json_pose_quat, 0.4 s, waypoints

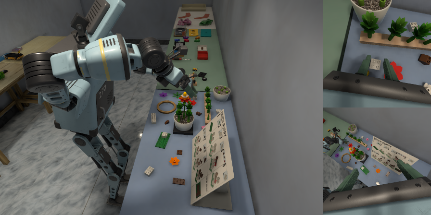R 526 -245 1332, 40 41 -82, 71 -70 0, 110. L 601 433 829, 61 -6 -79, -11 -99 -1, 37. Base. Camera 570 -888 1753, -14 76 -63, 99 16 -3
{"right": {"position": [0.526, -0.245, 1.332], "rotation": [0.118, -0.880, -0.367, -0.278], "gripper": 0.110}, "left": {"position": [0.601, 0.433, 0.829], "rotation": [0.014, 0.945, -0.052, 0.323], "gripper": 0.037}, "base": [0.000, 0.000, 0.000]}

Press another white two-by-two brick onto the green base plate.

{"left": {"position": [0.601, 0.433, 0.805]}}
